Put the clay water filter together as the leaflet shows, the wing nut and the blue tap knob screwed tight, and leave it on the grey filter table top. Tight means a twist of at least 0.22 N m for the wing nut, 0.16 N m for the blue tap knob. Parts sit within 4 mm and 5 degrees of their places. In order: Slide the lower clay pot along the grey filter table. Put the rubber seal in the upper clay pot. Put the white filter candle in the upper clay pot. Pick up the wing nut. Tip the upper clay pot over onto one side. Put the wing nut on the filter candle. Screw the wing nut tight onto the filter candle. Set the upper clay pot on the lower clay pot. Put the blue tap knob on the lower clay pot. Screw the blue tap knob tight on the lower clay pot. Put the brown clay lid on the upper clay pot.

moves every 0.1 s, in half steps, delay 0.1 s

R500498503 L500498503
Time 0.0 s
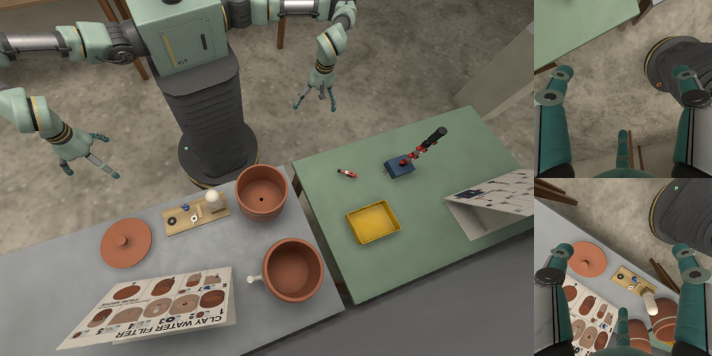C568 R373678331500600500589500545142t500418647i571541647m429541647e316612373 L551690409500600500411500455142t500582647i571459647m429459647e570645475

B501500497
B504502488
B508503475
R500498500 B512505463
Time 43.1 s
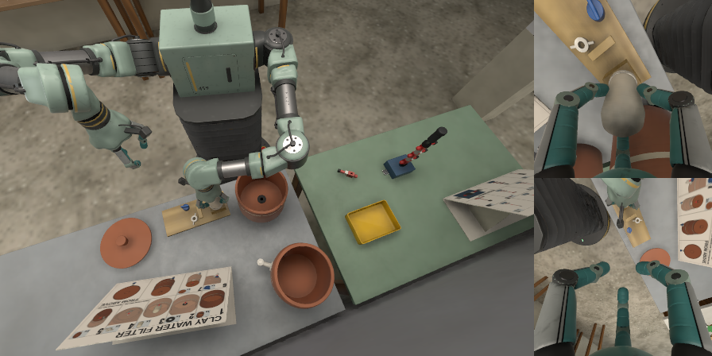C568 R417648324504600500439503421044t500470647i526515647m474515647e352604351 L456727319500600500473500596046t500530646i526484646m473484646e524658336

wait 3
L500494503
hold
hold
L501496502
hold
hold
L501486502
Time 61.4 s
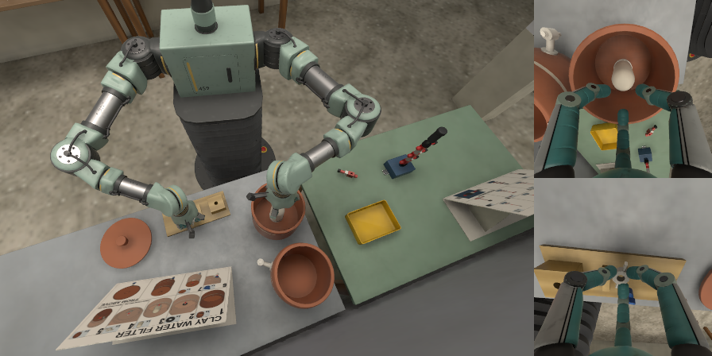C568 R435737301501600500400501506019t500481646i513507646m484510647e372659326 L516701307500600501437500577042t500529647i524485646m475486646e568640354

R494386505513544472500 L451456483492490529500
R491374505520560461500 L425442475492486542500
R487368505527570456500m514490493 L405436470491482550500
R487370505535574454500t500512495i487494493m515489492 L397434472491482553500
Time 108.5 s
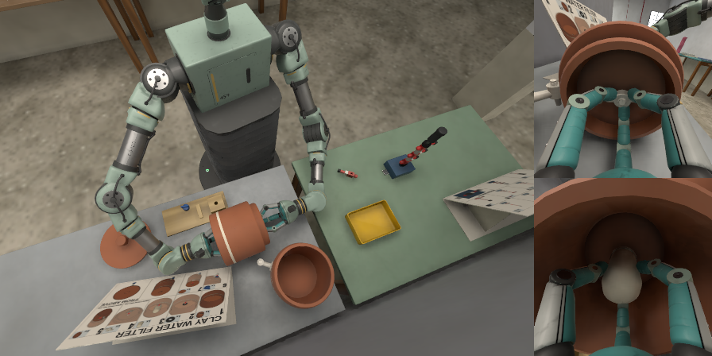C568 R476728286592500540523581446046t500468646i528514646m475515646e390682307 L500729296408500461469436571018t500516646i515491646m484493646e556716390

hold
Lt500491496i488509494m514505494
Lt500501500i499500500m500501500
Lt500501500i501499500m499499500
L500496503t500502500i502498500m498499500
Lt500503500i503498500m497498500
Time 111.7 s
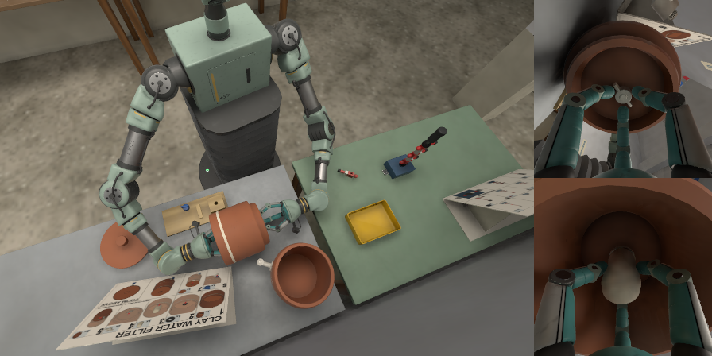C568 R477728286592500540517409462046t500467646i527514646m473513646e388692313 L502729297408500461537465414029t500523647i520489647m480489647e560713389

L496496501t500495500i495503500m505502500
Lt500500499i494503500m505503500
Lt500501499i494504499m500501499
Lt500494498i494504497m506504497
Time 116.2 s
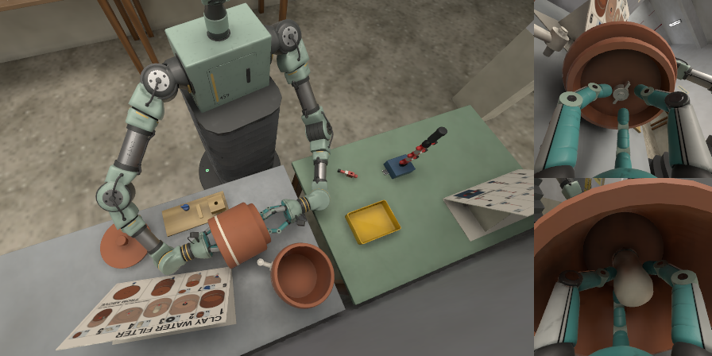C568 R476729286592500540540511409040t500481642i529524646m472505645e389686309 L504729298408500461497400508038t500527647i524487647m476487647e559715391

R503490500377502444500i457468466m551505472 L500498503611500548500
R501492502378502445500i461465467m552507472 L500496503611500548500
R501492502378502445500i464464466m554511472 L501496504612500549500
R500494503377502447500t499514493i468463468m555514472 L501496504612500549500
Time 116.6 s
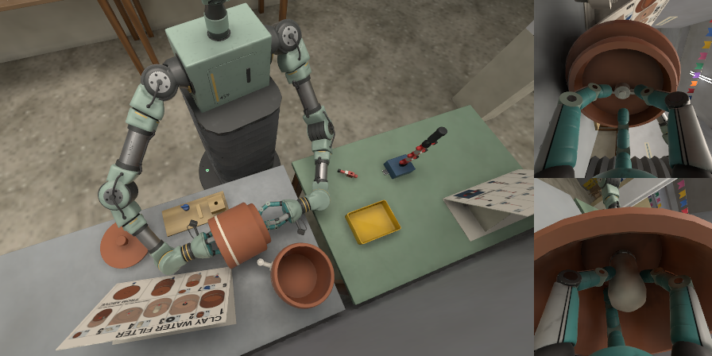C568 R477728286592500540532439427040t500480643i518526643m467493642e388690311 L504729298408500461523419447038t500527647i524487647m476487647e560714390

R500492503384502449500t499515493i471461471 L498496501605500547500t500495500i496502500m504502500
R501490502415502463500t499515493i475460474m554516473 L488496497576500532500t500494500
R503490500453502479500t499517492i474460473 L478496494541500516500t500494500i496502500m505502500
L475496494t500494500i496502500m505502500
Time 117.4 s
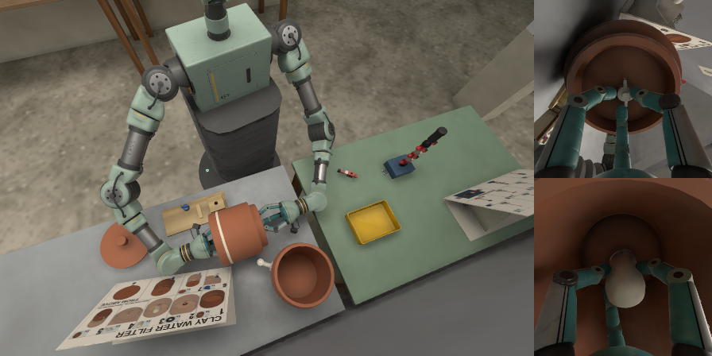C568 R476729286592500540509403480042t500473645i528513644m471492642e388693314 L501729296408500460538469413025t500521647i517490647m482488647e561712389

Li496503500m499502500
Lt500499500i496503500
R506490508506500501500 L492496503493500498500i495502500
R506490508533500513500 L494494502462500484500t500494498i493504496m507507497
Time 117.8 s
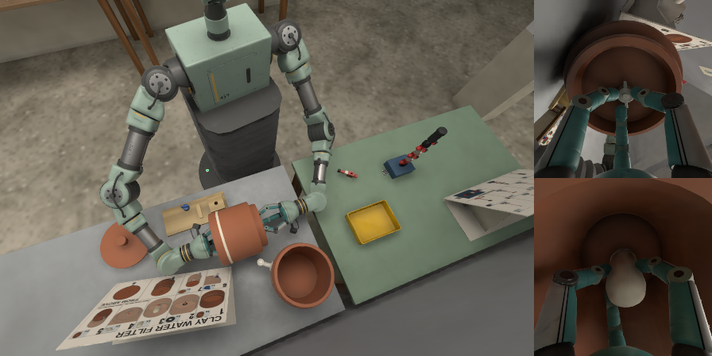C568 R476729286592500540509403479042t500473645i530511644m472494642e388693314 L501729296408500460538469413022t500521647i513493647m484487646e561712389

R506490508565500525500 L494494502425500470500
R507488505590500536500 L493494501397502456500
R506486508602498542500 L494492502385502450500t500497499i496507497m502503499
R506482508605498543500t500528485i450493475m534490478 L494490502382500450500
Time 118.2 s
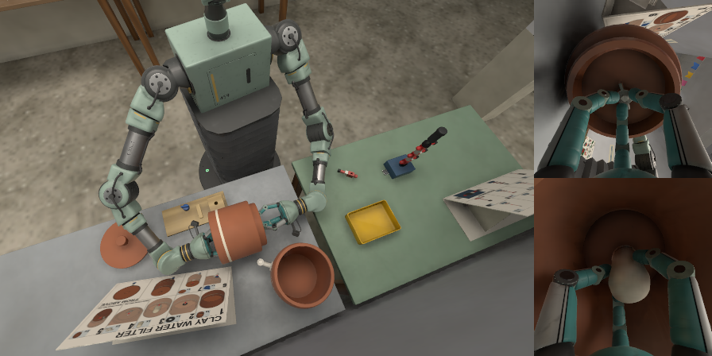C568 R476730285592501539523418447041t500476644i541498643m481507643e387692313 L501729296408500461529432432015t500518645i509491645m487491645e559713389

R507482509606498541500t500522488 L495490504381500449500i498508497m504501498
R506488508606498541500t500515492m528467474 L494490502381500451500t500498500i494505497m505504498
R505490506600500541500 L494490502386502452500t500497499i493506496m507505497
R505490506575498530500t500511494i450499476m531473472e516482485 L494490502417502466500m508505496
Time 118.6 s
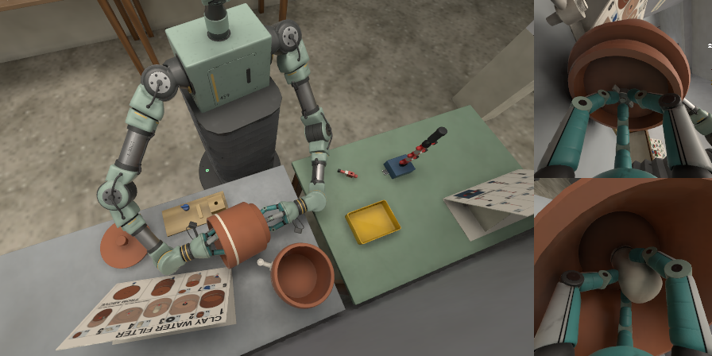C568 R476729286592500539537469413028t500488638i532493641m481511643e388689311 L501729296408501460503400491015t500516645i509490645m486492646e558715390

Rt500512495i472501488m528493483e514488489 Lt500496498i493509495m506503497
Rt500512495i477500491m526496486 Lt500497499i492511494m504502498
Rt500512494i476499489m527495485 Lt500497499i491512494
Rt500517491i472496483m531491480 Lt500497499i491513493m503502498
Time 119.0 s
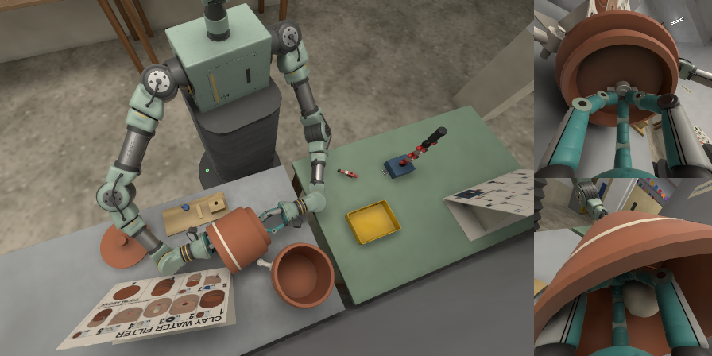C568 R476728286591500540540495409002t500495639i510493637m490496638e389687310 L501730296408501460491402517006t500512643i508488646m494496642e557715389

Rt500520489i470495481m533490478 Lt500497499i490514493m503502498
R504494505500502500500t500521488i469495479m534490476 Lt500497499i490514492m504502498
Rt500523485i467494477m536489473 Lt500497498i489514491m504503497
Rt500524484i466493475m537488471 L494488505486502498500t500496498i488515491m505503497
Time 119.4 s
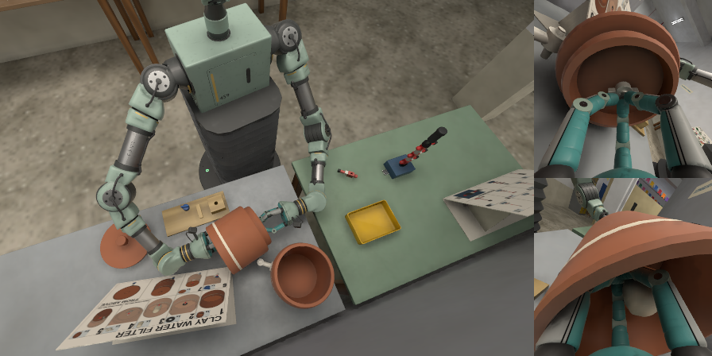C568 R476728286591500541541495409001t500496642i509493640m491496641e389687310 L501730296408501460491402518003t500510643i507488645m496497641e557715389

Rt500524483m537488470 L494488505455502485500t500495497i487515489m505503496
Rt500525482i465492473m538488468 L492488506424502471500m505503497
Rt500525481m538488467 L492488506402502460500t500502501i496511496m497499502
L492488506402502460500t500507503i504508500m491495505
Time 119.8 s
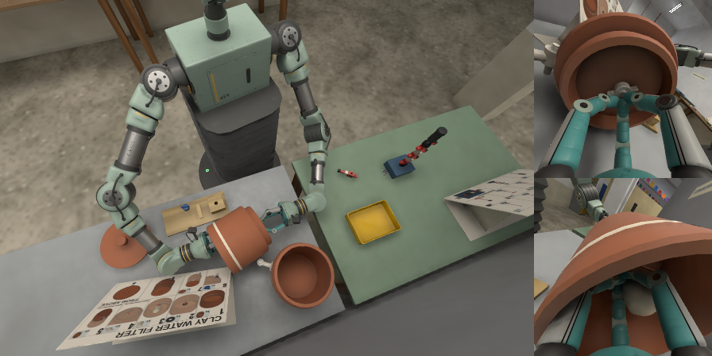C568 R476728286591499541541495409000t500497643i509493641m491496643e389687310 L501730296409501460481411542002t500509642i503487644m497498640e557715389

L492488506432502472500t500505503i504510501m493496505
Lt500495498i495516495m504502498
Lt500484491i485522486m518510487
Lt500484491i485523485m520511486
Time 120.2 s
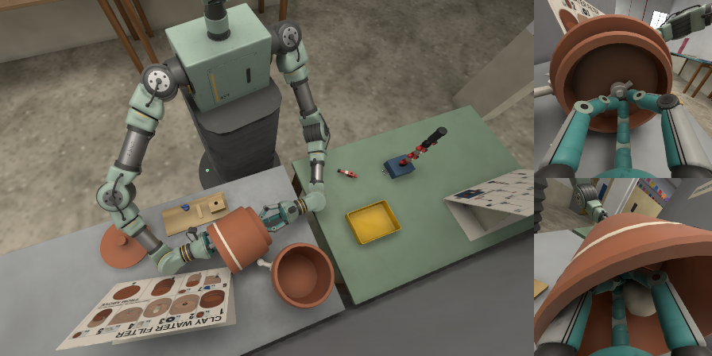C568 R476728286591499541541495409000t500497643i509493641m491496643e389687310 L501730296409501459468435569006t500511644i500486643m493497643e556716390

Rt500525480 L492488506496504501500t500490495i488521488m514506491
Lt500497499i497516495m506501498
Ri465492472 L495490507t500508504i511508505m493493506
Lt500505504i509509505m496494506
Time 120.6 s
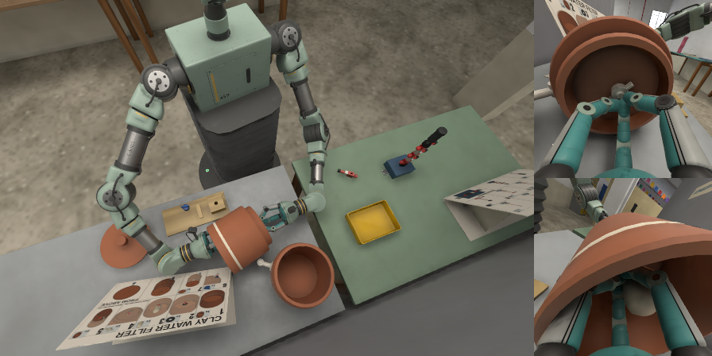C568 R476728286591499541541495409000t500497643i509493641m491495643e389687310 L501730296408501460469436570002t500509643i497487642m495499641e556716389

Lt500503503i508510504m497495505
Lt500499501i505512502m500498502
R504498505 Lt500496500m504500500
Lt500496500m505501500
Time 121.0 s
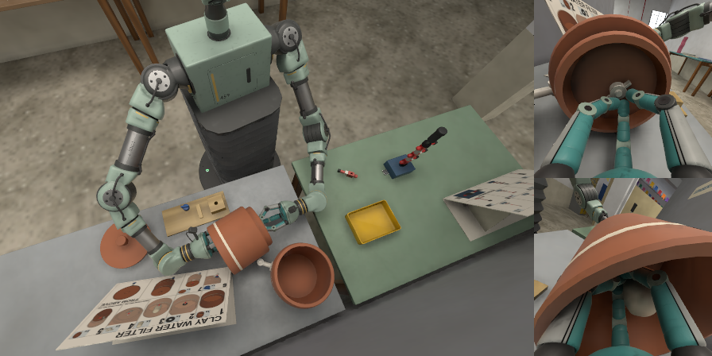C568 R476728286591499541541495409000t500497643i509493641m491496643e389687310 L501730296408501460469436570009t500513646i499486645m491496647e556716390

Lt500496500
R501496504500500500500 L500496503500500500500t500496500m505501499
Lt500495500m504501499
Lt500495500
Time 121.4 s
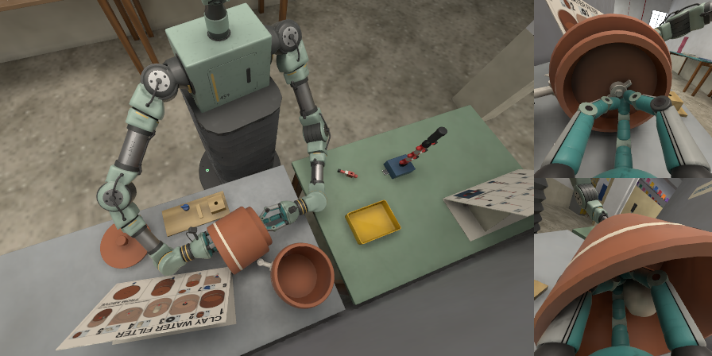C568 R476728286591499541541495409000t500497643i509493641m491496643e389687310 L501730296408501460469435570004t500509647i500487646m493498647e556716390

L498492504t500497499i502511499m506501498
Lt500496497i500512498m507502496
R500496503t500521484i469494478m534490473 L502492506498500501500t500486491i487519488m520509486
Rt500517488i473496483m530492479 L514490512502500503500t500477484i477525476m530515474
R499496506500504500500t500515490i476498487m528494483 L524490517516500508500t500478485i478523477m527514477
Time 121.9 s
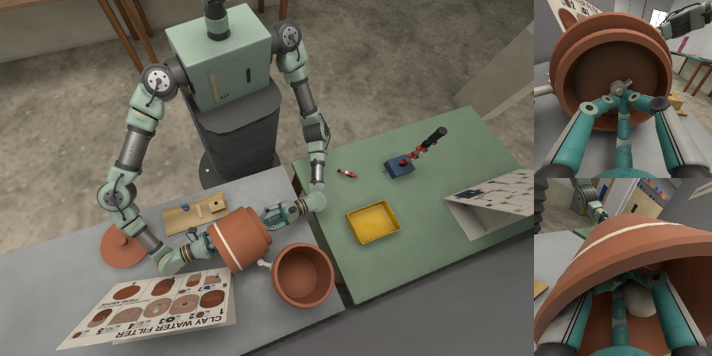C568 R476728286591499541541496409000t500497643i509493641m491496643e389687310 L501730296408501460469435569001t500509647i499488646m495499646e556716390

R497496512500508500500t500513492i477499489m526495485 L529492518536500517500t500493493i493513490m511504490
R495496519498512501500t500512493i479500490m524495486 L524494517555500525500t500511499i515500500m491491499
R494496525498514501500t500511493i480500490m524496486 L517492515565502531500t500518500i525494502m482486501
R494496525500514500500i480500491m523496487 L514492515570502531500i523494503
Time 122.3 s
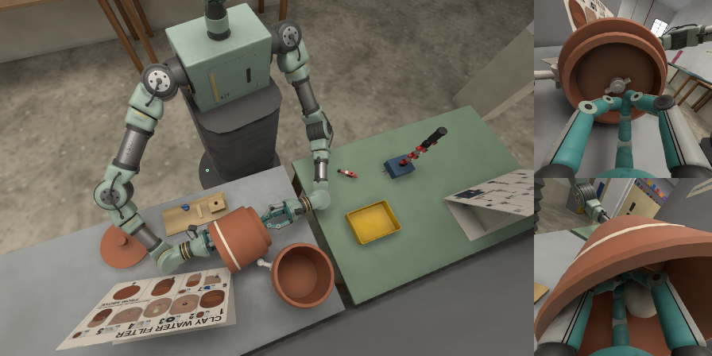C568 R476727288593499538538495408000t500497644i510494642m490497644e387687311 L505729298408501460476419553004t500513645i503491643m492499643e559715391

R494496525500514500500t500510493m523496488 L514492515572500533500i516496503
R494496525500514500500i481501491m522496488 L514492515574500533500t500504501m495496501
R494496525498514501500i481501491 L514492515574500533500
R496496524498514501500t500509494i481501492m522496488 L514492515570500531500
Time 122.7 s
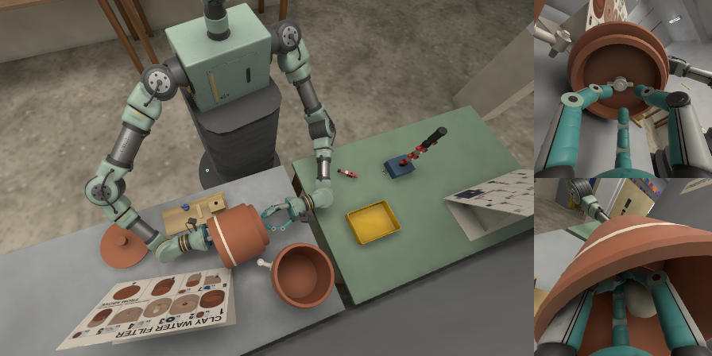C568 R475728291595499531531495405001t500497644i510494642m490497645e380686314 L508728300408500461494401515037t500527646i522487647m477487646e562715393

R494494522500514500500 L513492513563500529500
R496494518500512500500 L509492511549500523500
hold
R501494507i482501492m522497489
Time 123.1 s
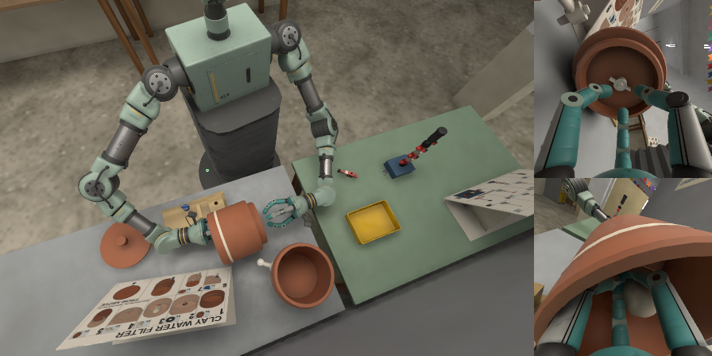C568 R474728294597499524524496403001t500497644i510494643m490496645e375685317 L509727302408499461509403480037t500527647i523487647m477487647e564714395

hold
L500498503500500500500
hold
hold
hold
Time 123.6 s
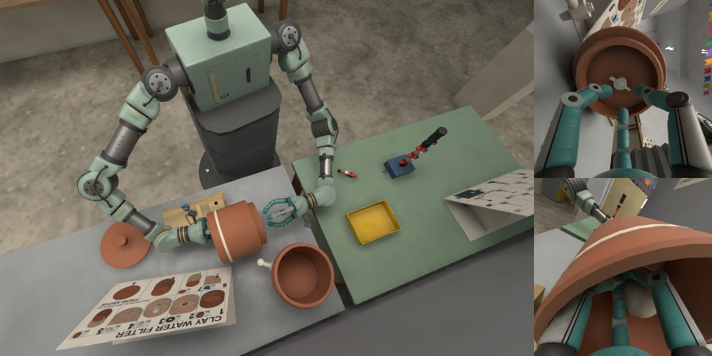C568 R474728295597499523523496403001t500497644i510494643m490497645e374685317 L510728302408499461510403477037t500527647i523487647m477487647e565714395

R494496499500490500500t500509495i483502493m521497490
R488496497500480500500t500507495i484502494m519498491
R473496491498480501500t500507496i485503495m518499492
R460498485498488501500t500506496
R448498480i486504495m517499492
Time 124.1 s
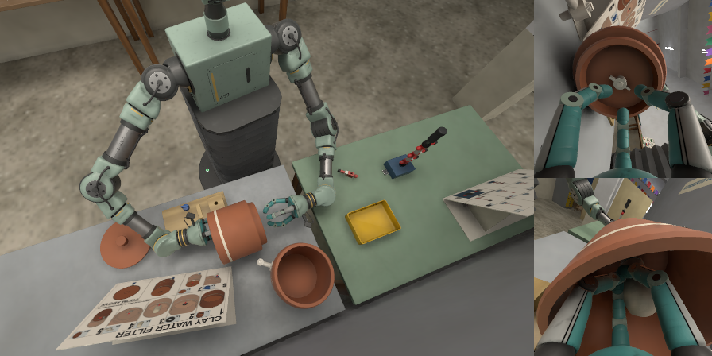C568 R472727294595499531531496405001t500496644i510494643m490497645e376685316 L510728302408499461510403477037t500527647i523487647m477487647e564714395

R446498476i486504496m517500493
R452496471t500506497i487504496
R463498466497500500500t500505497i488502496m515498493
R474498464485498497500t500495500i496506500m506503497
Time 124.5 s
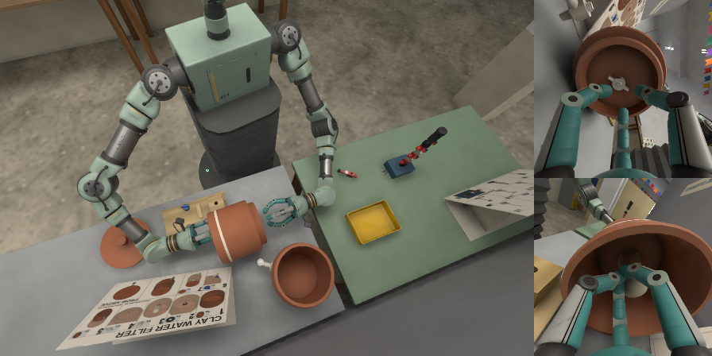C568 R464727290595499533533495406001t500496644i510495643m490498646e375684316 L509728302408499461510403477037t500527647i523487647m477487647e564714395

R484500467469496493500t500478502i514516503m487515501
R492500473454494490500t500467502i526524504m474522502
R500500480447494488500i526522503m474521502
R500500484447494488500t500479500i518515501
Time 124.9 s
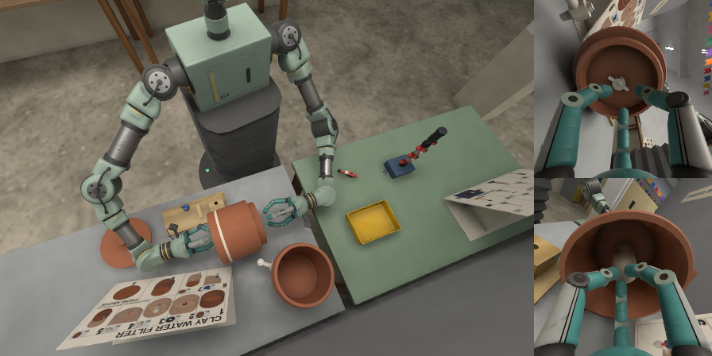C568 R460728284594501534534481408026t500479646i520507646m481508646e378685314 L510728302408499461510403477037t500527647i523487647m477487647e564714395

R501498489453496489500
R502498493468498492500i502504500
R502498499i500501500m500501500
Ri499500500m501500499
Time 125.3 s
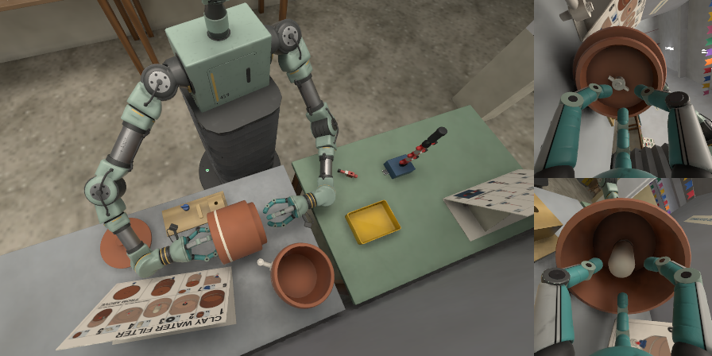C568 R460728281593505536534455418069t500458647i537521647m463521647e381685313 L510728302408499461510403477037t500527647i523487647m477487646e564714395

R500496503498500501500
hold
hold
hold
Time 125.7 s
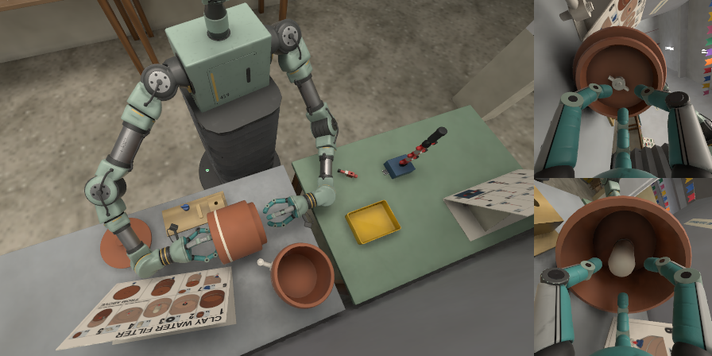C568 R460729281593505536534453419068t500458646i537521647m464521646e381685313 L510728302408499461510403477037t500527647i523487647m477487647e564714395

R513502510497498492500 L492498496518502506500
R527506515492498486500 L483500491537504514500
R546506523492498486500 L472504487556504522500
R558502526 L466506483563504525500
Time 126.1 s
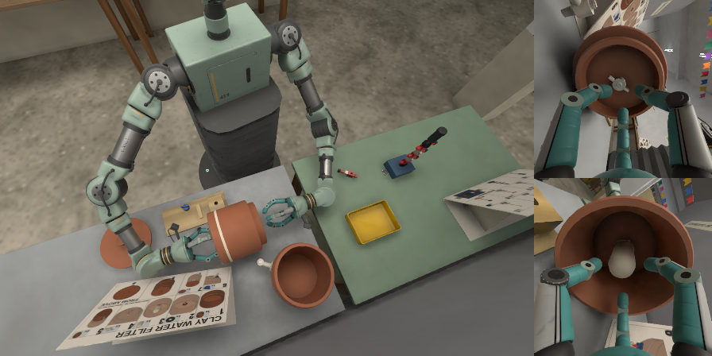C568 R461729282593503537533450420068t500458646i537521647m464521646e382687313 L508728301408500462513406470037t500527647i523487647m477487647e564713393

R563498529 L464504483553504522500
R563496529499500498500t500504500i496498500m503498500 L465502484537502514500t500495500i496502500m503502500
R554496524t500505500i495497500m504498500 L465498487519502508500t500494500i495503500m504502500
R543496519t500505500 L469498489t500494500m504502500
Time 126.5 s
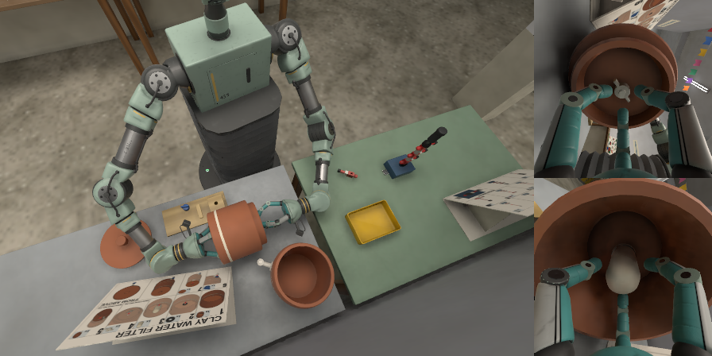C568 R471730286593501537532447421067t500458646i536521647m464520646e384689313 L503729298407500464523422442036t500526647i522487647m477487647e560712388

R525496513t500505500i495497500m504498500 L478496494t500494500i495503500m504502500
Rt500505500i495497500m504498500 L489498499t500494500i495503500m504502500
R504498505t500505500i495497500m504498500 Lt500494500i495503500m504503500
Rt500505500i495497500m504498500 Lt500500499i500500499m504503500
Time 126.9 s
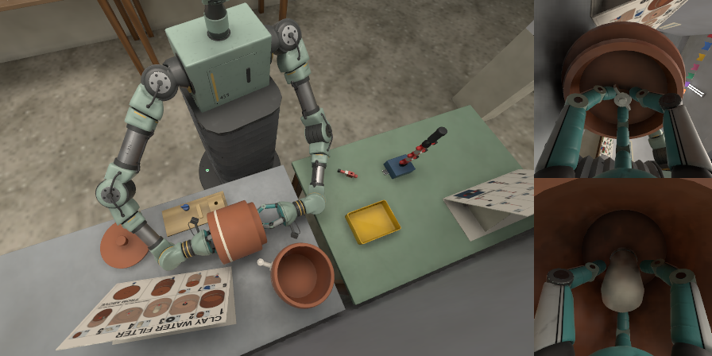C568 R477730288593500537531447421055t500465647i530518647m469518646e386690313 L499729296407500464524425439024t500519647i517490647m482489647e558712386

Rt500505500i495497500m504498500 Li500500499m505503500
Rt500500501i499500499m501500500 Lm505504499
Rt500505498i492495497m507496498 Lt500498499i498501499m502502499
Rt500511496i485491494m514492495 Lt500491497i490505496m508505496
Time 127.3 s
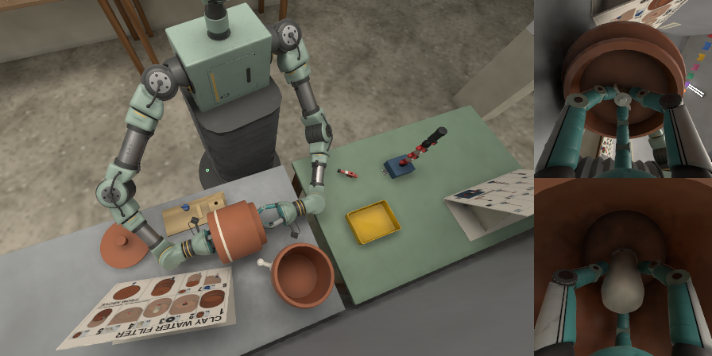C568 R477730288593500537531447421049t500468647i528517647m471517647e386690313 L499729297407500464524425439023t500520647i518490647m485490647e558712386

Rt500516494i479487491m520488492 Lt500486494i483509491m514509491
Lt500483492i480511488m519512488
R500496503m518489492 Li481511489
Lt500485493
Rt500522491i472483485m526485487 L500496503481500492500t500478488i474515482m526516482
Rt500526489i468481481m531482483 L500496503447498478500t500475486i470517478m529518478
Rt500526488i467481480m531482482 L500496503414498465500t500474485i469518477m530518477
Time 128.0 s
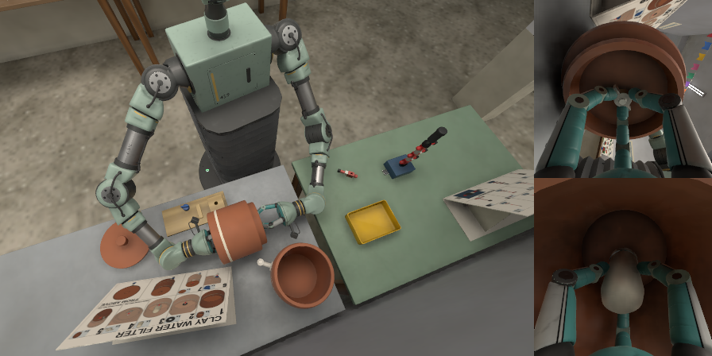C568 R477730288593500537531447421046t500470646i526515647m473516646e386690313 L498729296407500464523423440019t500518646i515491646m486491646e558712386

L500496503394498459500
L500496503408500463500t500478487i475520480m529512480
L500496503441500477500t500483491i482519486m525507486
Li483520486m526506486
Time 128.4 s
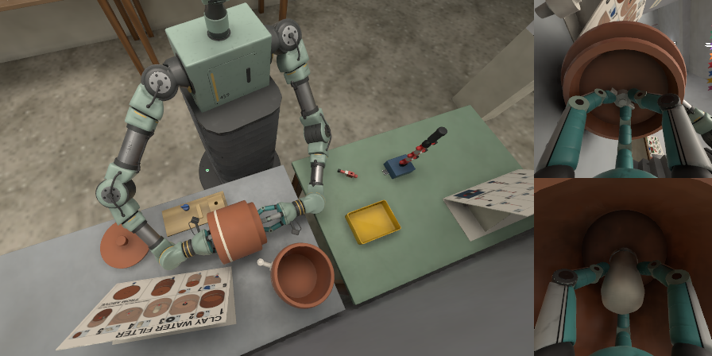C568 R477730288593500537531447421045t500470646i526516646m473516646e386690313 L498729296407500463505401487018t500516646i512488645m484495646e557714387

Li483521486m526506486
Lt500480490i479522483m529508483
Lt500478488i476523480m531510480
L500496503493500498500t500476485i473524476m533512477
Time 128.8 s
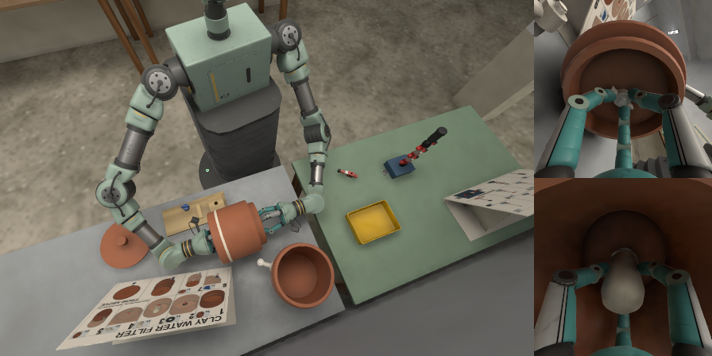C568 R477730288593500537531447421045t500470646i526516646m473516646e386690313 L498729296407500463501400498018t500517646i514489646m485494646e556714387

L500496503463500486500
L500496503429500472500i473525477m533511478
L500496503401500461500t500476486i474525477m533511477
L501496502397500459500
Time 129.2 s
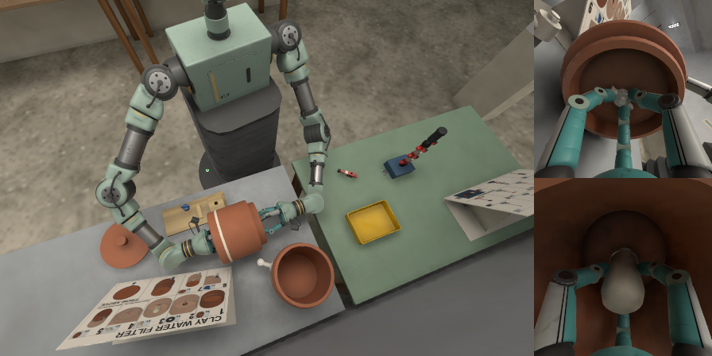C568 R477730288593500537531447421045t500470646i526516646m473516646e386690313 L498729296407500463494401515018t500516645i514489646m485493646e556714387

L501496502424500471500
Li474526476m533510477
hold
L501494502496500498500
